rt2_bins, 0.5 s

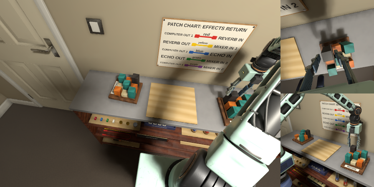R 518 -306 971, 0 0 -100, 6 -100 0, 58. Base. Camera -7 146 1569, 58 10 -81, 16 -99 0

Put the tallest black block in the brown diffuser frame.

0 109 114 194 129 127 128 71 128 128 128
